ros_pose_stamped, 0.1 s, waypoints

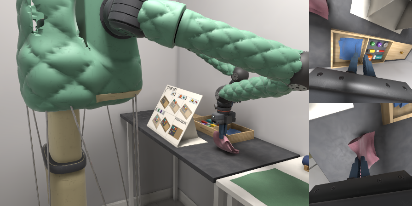R 617 -72 83, 1 1 -100, 100 -5 1, 4. L 757 67 181, 1 42 -91, 1 91 42, 16. Base. Camera -260 -1079 537, 44 87 -21, 89 -45 -1
right_pose: {position: {x: 0.6166, y: -0.0716, z: 0.0835}, orientation: {x: -0.726, y: -0.688, z: -0.006, w: 0.002}}
right_gripper: {position: 0.0040}
left_pose: {position: {x: 0.7566, y: 0.0669, z: 0.1811}, orientation: {x: 0.005, y: 0.977, z: 0.214, w: 0.002}}
left_gripper: {position: 0.0155}
base: {forward: 0.0000, left: 0.0000, turn_left: 0.000}

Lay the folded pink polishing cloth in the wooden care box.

right_pose: {position: {x: 0.6294, y: -0.0717, z: 0.1528}, orientation: {x: -0.726, y: -0.688, z: -0.005, w: 0.002}}
right_gripper: {position: 0.0061}
left_pose: {position: {x: 0.7248, y: 0.0891, z: 0.2464}, orientation: {x: 0.002, y: 0.981, z: 0.195, w: -0.003}}
